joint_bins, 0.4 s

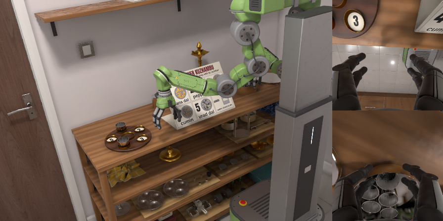R joints 9 -7 29 87 126 140 3, 451 -259 48, -1 0 -100, -40 92 0, 66, tips 18 -41 146, 18 42 147, -18 41 147, -18 -41 147. L joints 59 -20 63 69 59 -147 91, 278 525 121, 0 0 -100, 1 -100 0, 99, tips 18 58 147, 18 -58 147, -18 -58 146, -18 58 146. Torso joints 760. Base. Camera -949 1194 883, 79 -43 -45, -52 -85 -9

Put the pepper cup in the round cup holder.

128 129 123 128 134 120 134 134 128 128 128 128 128 128 128 128 128 128 128 128 128 128 128 128 128 128 128 202 128 128 128 128 128 128 128 128 128 128 128 128 128 128 128 128
